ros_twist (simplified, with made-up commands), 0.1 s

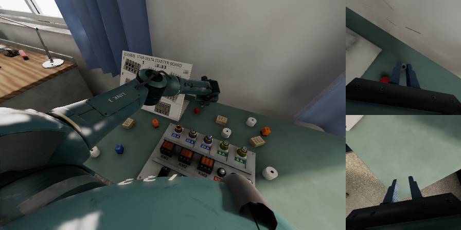R 300 -449 171, 0 1 -100, 94 -34 0, 29. L 700 112 46, 53 18 -83, 35 -94 2, 16. Base. Head 25 47. Camera 102 34 546, 62 29 -73, 42 -91 0

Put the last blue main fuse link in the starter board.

right_twist: {linear: {x: 0.000, y: 0.000, z: 0.000}, angular: {x: 0.00, y: 0.00, z: 0.00}}
right_gripper: {position: 0.029}
left_twist: {linear: {x: -0.010, y: 0.013, z: 0.169}, angular: {x: 0.00, y: 0.00, z: 0.00}}
left_gripper: {position: 0.000}
cmd_vel: {linear: {x: 0.000, y: 0.000}, angular: {z: 0.00}}
head: {pan: 0.00, tilt: 0.00}
